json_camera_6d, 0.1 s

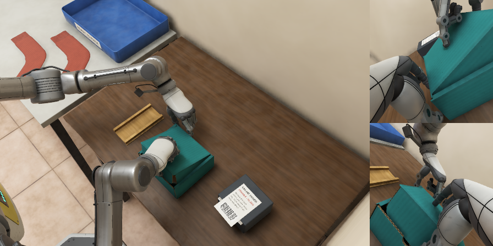R -59 109 1049, 18 38 91, 44 -86 28, 56, tips 11 2 134, 16 102 135, 6 47 80, -11 43 71. L -5 26 1169, 15 72 67, -66 -43 61, 32, tips 13 -17 134, 16 -84 135, 7 -47 80, -11 -44 71. Base. Camera 1022, -7 -57 -82
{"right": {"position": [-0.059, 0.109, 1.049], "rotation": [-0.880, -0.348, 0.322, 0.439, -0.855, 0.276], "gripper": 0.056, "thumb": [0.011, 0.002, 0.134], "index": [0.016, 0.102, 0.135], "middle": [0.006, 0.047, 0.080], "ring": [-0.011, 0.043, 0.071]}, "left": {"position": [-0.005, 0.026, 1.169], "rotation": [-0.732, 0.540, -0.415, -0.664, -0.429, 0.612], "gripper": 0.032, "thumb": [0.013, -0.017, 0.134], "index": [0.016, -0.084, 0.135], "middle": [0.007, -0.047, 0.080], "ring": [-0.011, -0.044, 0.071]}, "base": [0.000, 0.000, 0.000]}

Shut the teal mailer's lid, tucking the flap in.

{"right": {"position": [-0.061, 0.114, 1.051], "rotation": [-0.883, -0.345, 0.318, 0.434, -0.859, 0.272], "gripper": 0.040, "thumb": [0.011, 0.008, 0.134], "index": [0.017, 0.090, 0.136], "middle": [0.006, 0.047, 0.076], "ring": [-0.011, 0.043, 0.068]}, "left": {"position": [-0.005, 0.026, 1.169], "rotation": [-0.732, 0.540, -0.415, -0.664, -0.429, 0.613], "gripper": 0.032, "thumb": [0.013, -0.017, 0.134], "index": [0.017, -0.085, 0.136], "middle": [0.007, -0.047, 0.079], "ring": [-0.011, -0.043, 0.072]}, "base": [0.000, 0.000, 0.000]}
